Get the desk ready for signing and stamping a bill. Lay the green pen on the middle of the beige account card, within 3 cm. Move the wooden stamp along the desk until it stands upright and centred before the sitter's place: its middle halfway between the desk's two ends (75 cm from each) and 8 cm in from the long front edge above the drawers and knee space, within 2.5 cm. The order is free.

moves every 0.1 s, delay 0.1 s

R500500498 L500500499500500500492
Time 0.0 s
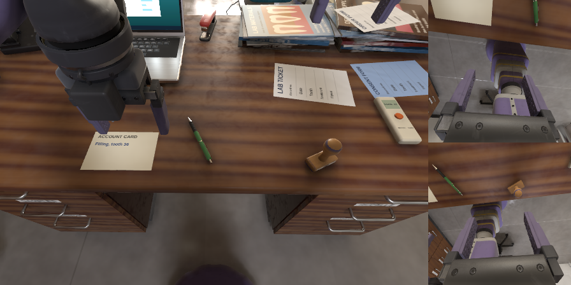C556 R541536318500600500600500499068e569513275 L474558291500600500600500499068e425535278

L504505505500497500500e503499502
L511513515500493500490e508497505
L516520525500490500500e511495507
L520526531501489500492e518494510
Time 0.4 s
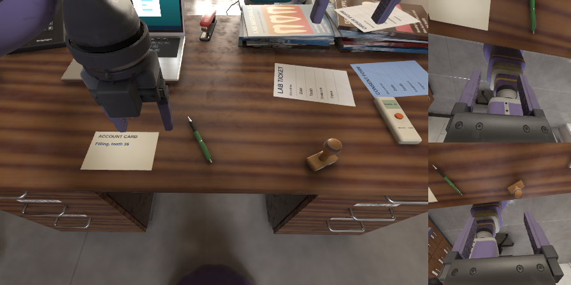C556 R541536318500600500600500499068e569513275 L478563297500600499600500509052e428533280

L521531533501488500500e521499511
L520534532501487499500
L518536530502487499500
R499499498 L516539526502488500500
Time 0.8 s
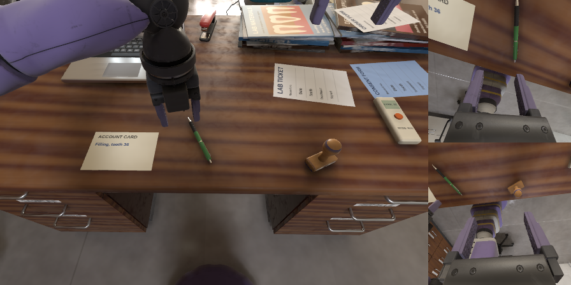C556 R541537318500600500600500499068e569513275 L487579312500600499596500527044e438536284

L512537519501488500500
L507532510501489499497
L503521504502493499500
L500508500501497500500
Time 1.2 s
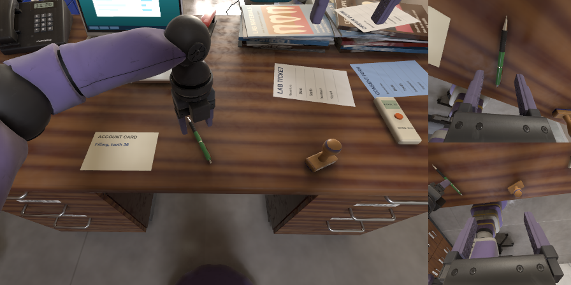C556 R541537318500600500600500499068e569513275 L491593318500600500591500542042e444543285

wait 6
L499499498
hold
L499499498
hold
hold
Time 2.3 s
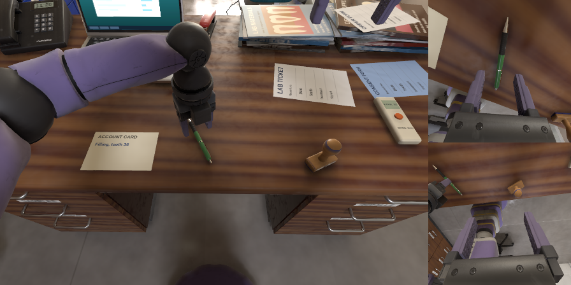C556 R541537318500600500600500499068e569513275 L490593318500600500591500542041e444543286

L499508499
L499517499
L499517499
L499515499
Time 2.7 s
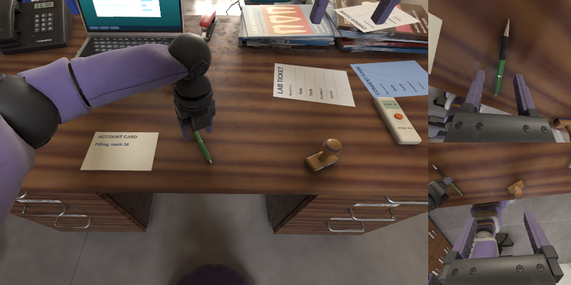C556 R541537318500600500600500499068e569513275 L490599318500600500591501542041e445546285

L500512498
L500508498
L499504499
hold
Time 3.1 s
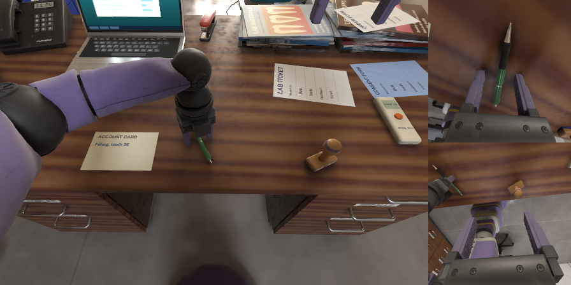C556 R541537318500600500600500499068e569513275 L490603318500600500591500542041e445549285

hold
L499500499500500499460
L499500499500500500460
hold
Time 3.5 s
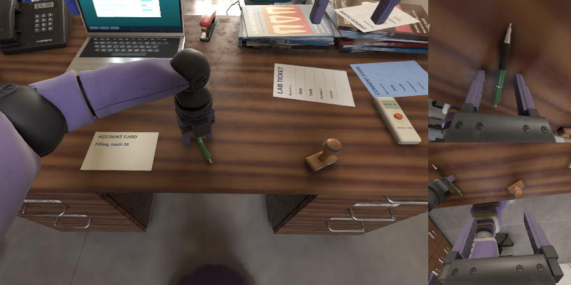C556 R541537318500600500600500499068e569513275 L490603318500600500591500542036e445549285

hold
L499500498
hold
L499499498
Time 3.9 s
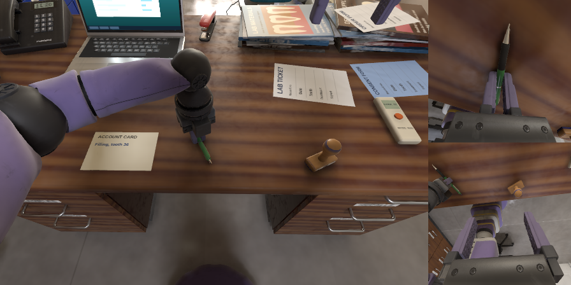C556 R541537318500600500600500499068e569513275 L490603318500600500591500542009e445549285

L499492498
L499484498
L499480498
L500480499e500488502
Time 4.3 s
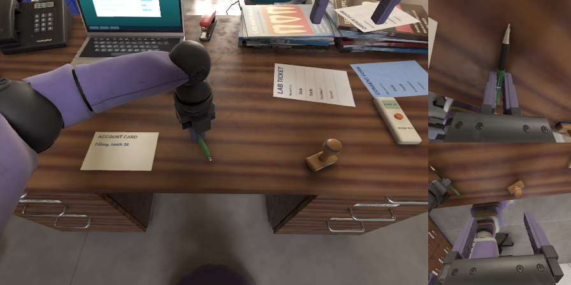C556 R541537318500600500600500499068e569513275 L490597318500600500591500542009e444546285

L499487499
hold
hold
hold
L486499496
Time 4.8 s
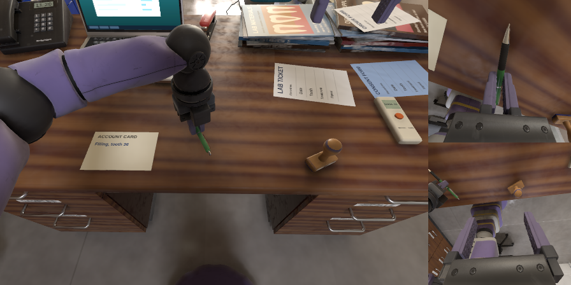C556 R541536318500600500600500499068e569513275 L490594318500600500591500542009e444543285

L471499494
L459498492500500499500
L452498491
L451499491
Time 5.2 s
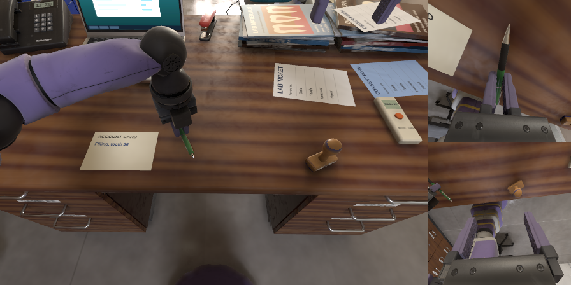C556 R541536318500600500600500499068e569513275 L477594316501600500591499542009e429543279

L454499492
L459500493
L464503493
L470507493e486497487
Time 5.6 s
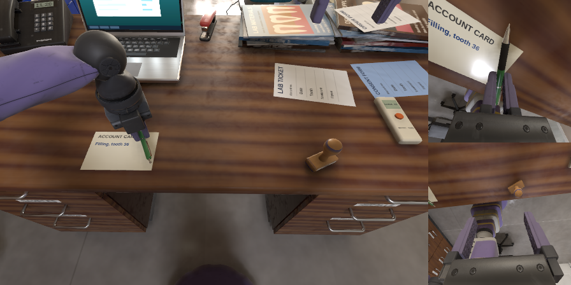C556 R541536318500600500600500499068e569513275 L457594313501600500591499542009e417543270

L475510495e490499490
L484513497
L492514497
L497512498
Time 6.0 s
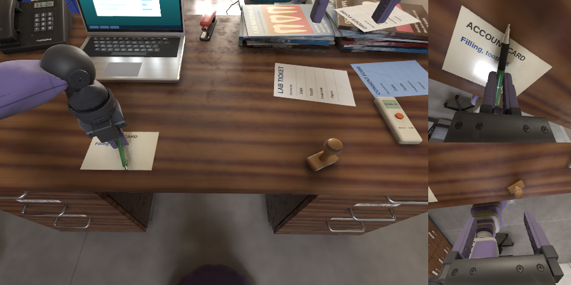C556 R541536318500600500600500499068e569513275 L448599311501600500591499542009e414543267

L499509498
hold
L501500499
hold
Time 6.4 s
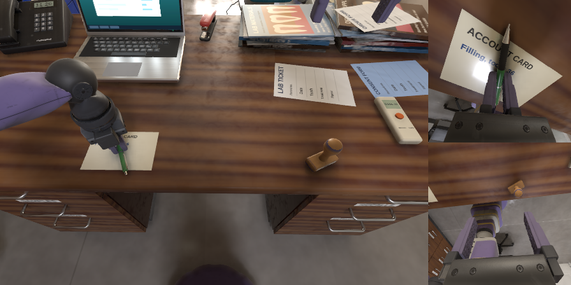C556 R541536318500600500600500499068e569513275 L448602311500600500591500542009e414544266

hold
hold
L500500499
L500500499500501500523
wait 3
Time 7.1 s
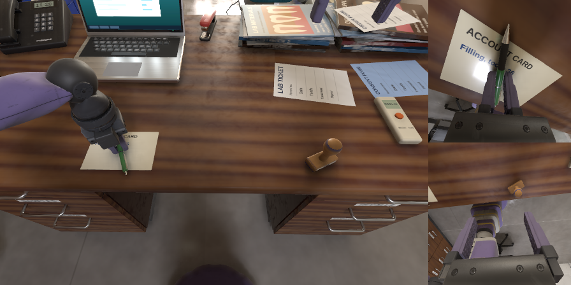C556 R541536318500600500600500499068e569513275 L448602311501600500591499541026e414544267

hold
hold
L500494498501499500514
L500483498
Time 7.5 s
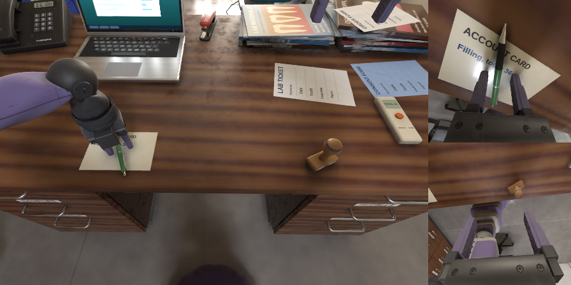C556 R541536318500600500600500499068e569513275 L447602311500600500591500541039e414544266

L499471499500500500514
L498460498
L493455495500500500509
L483456492
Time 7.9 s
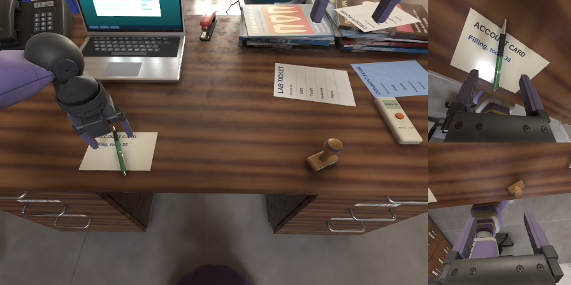C556 R541536318500600500600500499068e569513275 L447588311501600501591499542066e412538264

L477463490
L476472489
L482482491
L492492495
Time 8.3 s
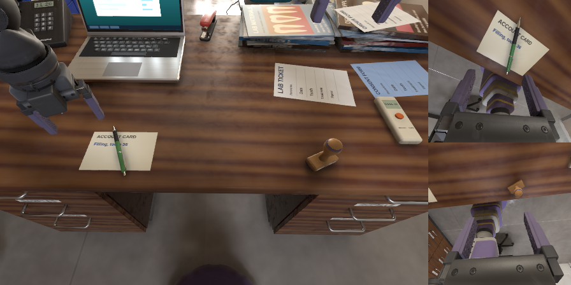C556 R541536318500600500600500499068e569513275 L437573307501600501591499542068e407534258

hold
L500499499
hold
hold
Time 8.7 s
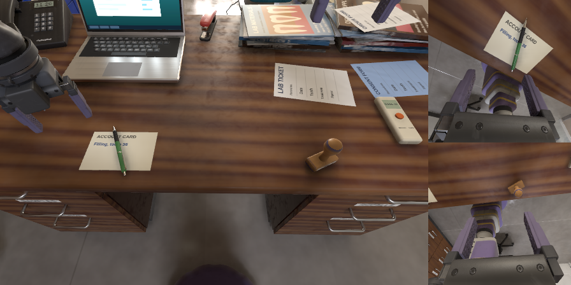C556 R541536318500600500600500499068e569513275 L436573306501600501591499542068e407534258

hold
hold
L502499499
hold
L502499499
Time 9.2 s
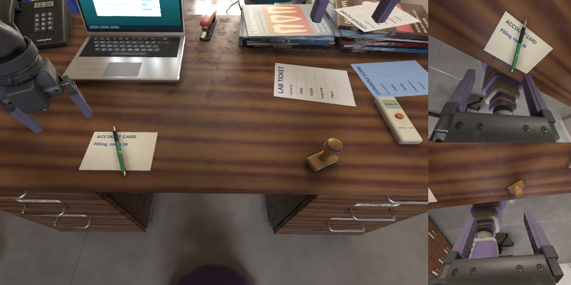C556 R541536318500600500600500499068e569513275 L436572306501600500591499542068e407534258

hold
hold
R507511492e510502495
R514524486e523506487
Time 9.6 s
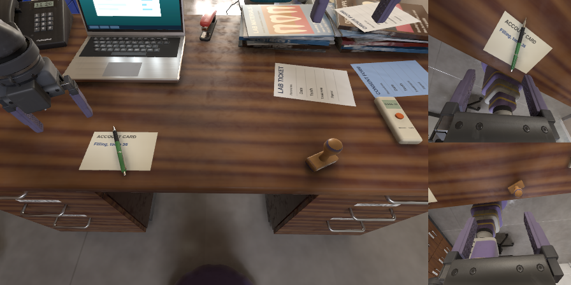C556 R542538317500600500600500499068e572514274 L436573306501600500591499542068e408534258

R519534482e528511483
R521540480
R520543480
R518544482
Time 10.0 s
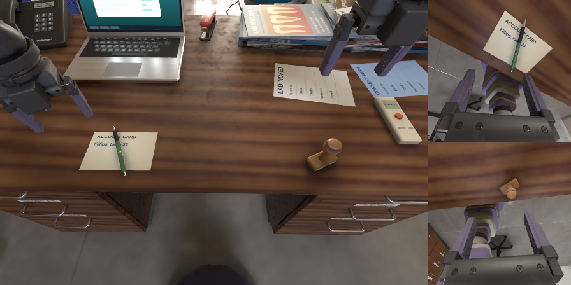C556 R551556309500600501600500499068e585521265 L436573306501600500591499542068e407534258

R516545484
R512544487
R507538492
R504530496
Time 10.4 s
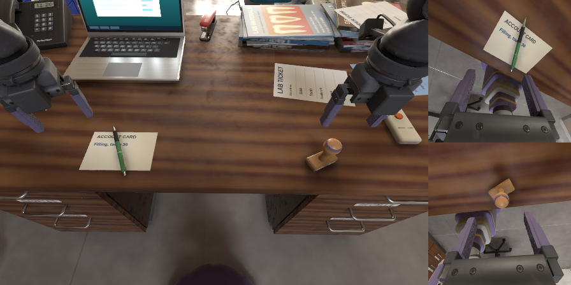C556 R556576304500600500600500499068e591530260 L436573307501600501591499542068e407534258

R502516498
R500504498
hold
hold
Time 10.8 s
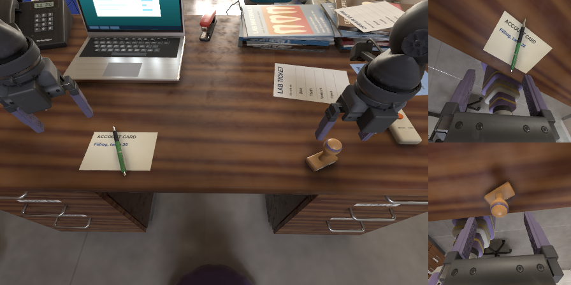C556 R556580304500600500600500499068e591532259 L436573307501600501591499542068e407534258

hold
hold
hold
R500498498
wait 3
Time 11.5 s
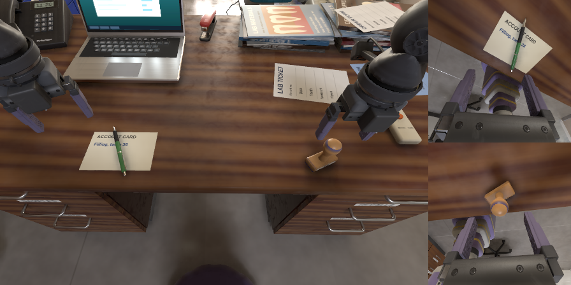C556 R556579304500600500600500499068e591531259 L436573307501600501591499542068e407534258

R501512500
R501524500
R500525500
R500521500
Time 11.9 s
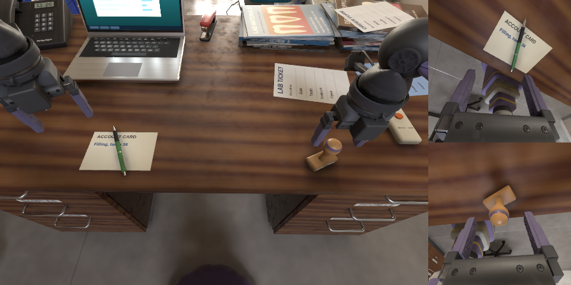C556 R556588304500600500600500499068e591534260 L436573307501600501591499542068e407534258

R500516499
R500512498
R500506499
R500501499
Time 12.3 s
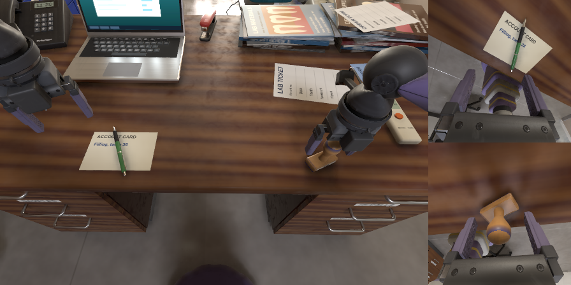C556 R556594304500600500600500499068e591537260 L436573307500600501591499542068e407534258

hold
R500499499500500500460
R500499499500500500460
R500499499500500500460
R500499499500500500460
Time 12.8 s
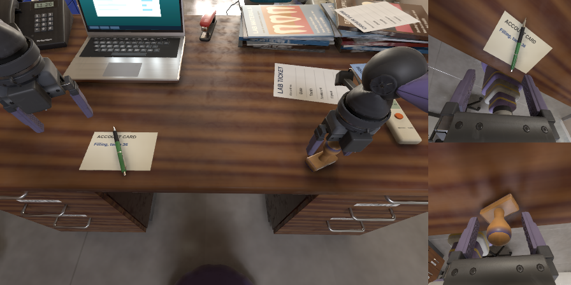C556 R556594304500600500600500499047e591537260 L436573307501600501591499542068e407534258

R500499499500500500460
R500499499500500500468
hold
R500494499
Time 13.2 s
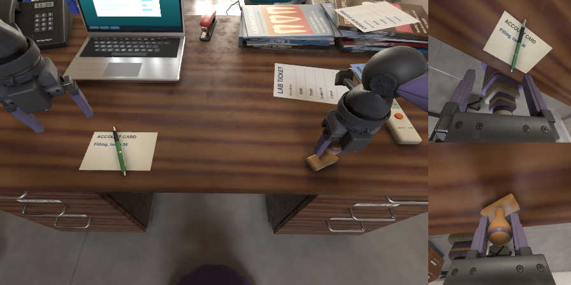C556 R556593304500600500600500499030e591537260 L436573307501600501591499542068e407534258

R500489499
R500486499
R500485498
R500490498
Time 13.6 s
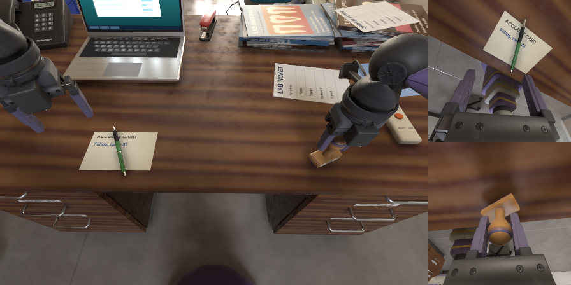C556 R556588304500600500600500499030e591535260 L436573307500600501591499542068e407534258

hold
hold
R488499500
R475499501e488497517
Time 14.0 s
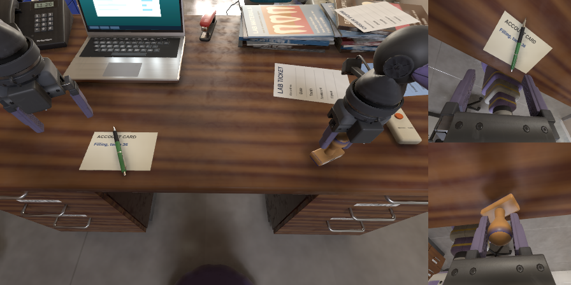C556 R554587304500600500600500499030e590535261 L436573307500600501591499542068e407534258

R463499502e482496523
R455498502501500500500
R451498502
R451499502
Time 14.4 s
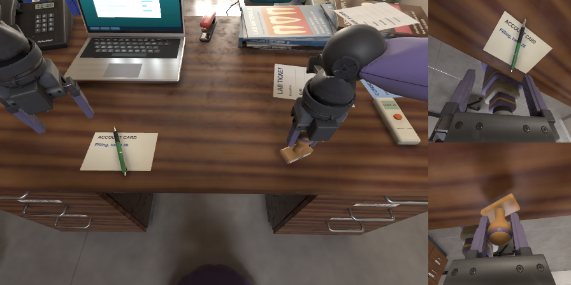C556 R535587306501600500600499499030e580534272 L436573307500600501591499542068e407534258

R452498502
R453498502e464499523
R457499501e465499519
R461499501e466501515
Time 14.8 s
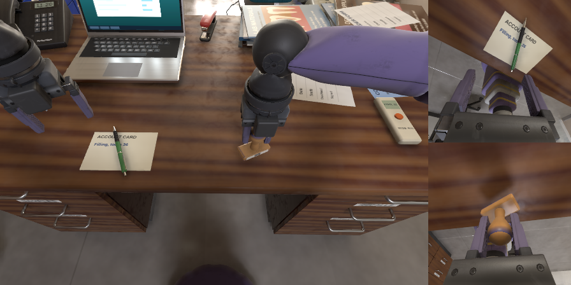C556 R515586307501600500600499499030e565533282 L436572306500600500591499542068e407534258

R466499502e469500511
R469501501
R474504501
R479507501
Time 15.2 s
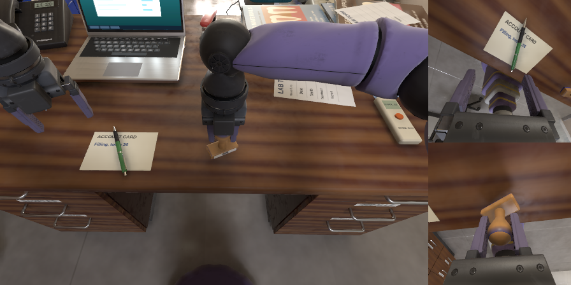C556 R501588308501600500600499499030e552534286 L436573306501600501591499542068e408534258

R485509500
R491511499
R497510499
R500507499
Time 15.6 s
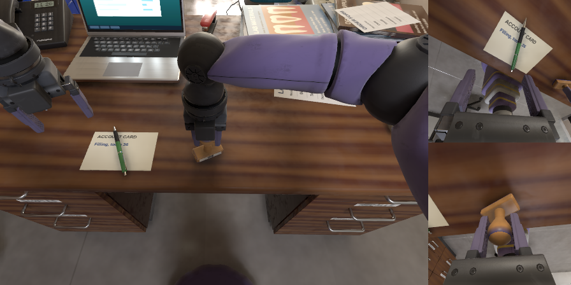C556 R496592308500600500600500499030e548537287 L436573306501600501591499542068e408534258

R501504499
hold
hold
R501500499500500500526
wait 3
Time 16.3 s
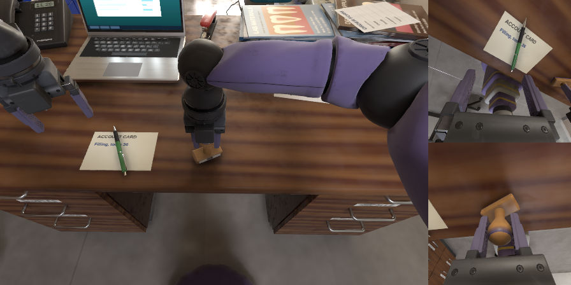C556 R496593308500600500600500499030e547537287 L436573306501600501591499542068e408534258

hold
hold
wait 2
R501499498
hold
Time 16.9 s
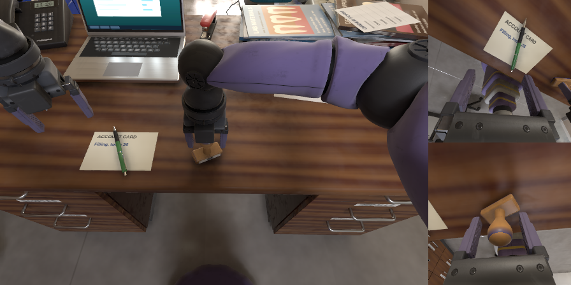C556 R496594308500600500600500499056e547538287 L436573306501600500591499542068e408534258

R501492499500500500505
R501480499
R503467498501500500504
R506456497
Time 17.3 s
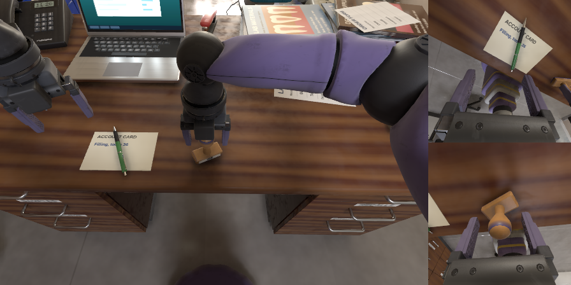C556 R496588308500600500600500499065e548533287 L436573306501600500591499542068e408534258

R515454494500500500503
R528459490e524478493
R536467489
R536475489
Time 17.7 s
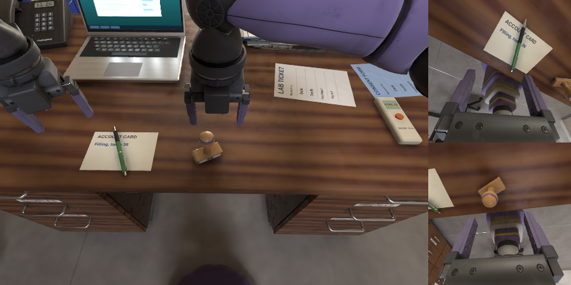C556 R505569305500600501600500499068e559524283 L436573306501600500591499542068e408534258

R526484491
R512493495
hold
hold
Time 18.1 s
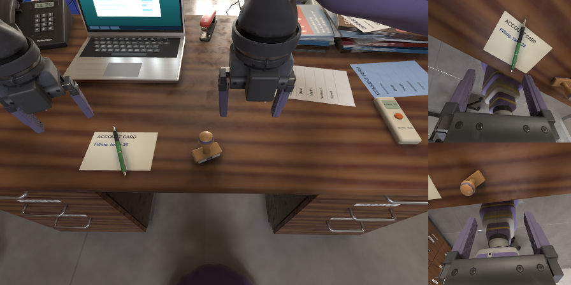C556 R513563303500600501600500499068e564522281 L436573307501600500591499542068e407534258

hold
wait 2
R502500498
hold
hold
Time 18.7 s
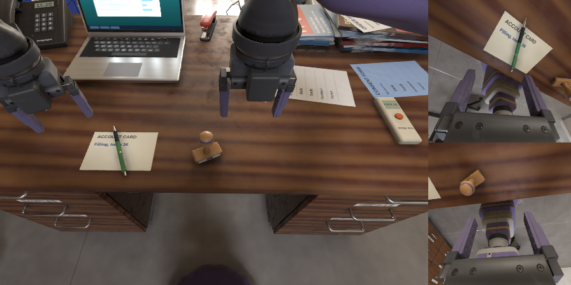C556 R513564303500600501600500499068e565523281 L436573306501600501591499542068e408534258

hold
hold
hold
hold
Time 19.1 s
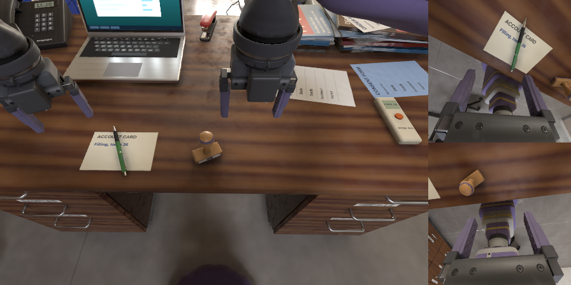C556 R513564303500600501600500499068e565523281 L436573306501600501591499542068e408534258

hold
hold
hold
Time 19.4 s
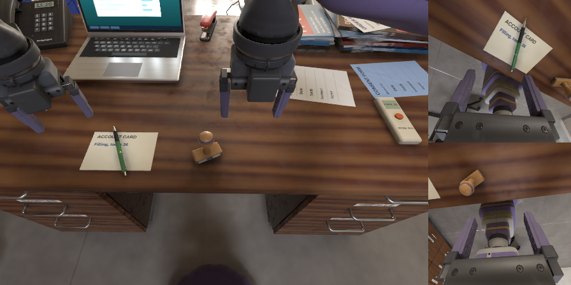C556 R513564303500600501600500499068e565523281 L436573306501600501591499542068e407534258

hold
hold
hold
hold
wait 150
done
